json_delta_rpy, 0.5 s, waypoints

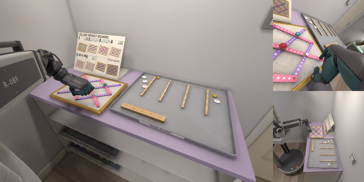R 457 289 69, 0 0 -100, 60 -80 0, 13, tips 18 26 104, 18 70 105, 6 36 87, -8 31 78, -18 32 70. Base. Camera 162 -203 458, 69 42 -58, 51 -86 -1

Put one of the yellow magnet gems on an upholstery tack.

{"arm": {"position": {"x": 122.4, "y": -148.6, "z": -2.4}, "rotation": {"roll": 0.0, "pitch": -0.1, "yaw": 9.6}, "thumb": {"thumb_x": -0.1, "thumb_y": -0.2, "thumb_z": 0.0}, "index": {"index_x": -0.1, "index_y": -0.3, "index_z": -0.1}, "middle": {"middle_x": 0.0, "middle_y": 0.0, "middle_z": 0.2}, "ring": {"ring_x": -0.1, "ring_y": -0.1, "ring_z": -0.5}, "little": {"little_x": 0.6, "little_y": 0.5, "little_z": 0.5}}, "base": {"forward": 0.1, "left": 0.4, "turn_left": 0.0}}
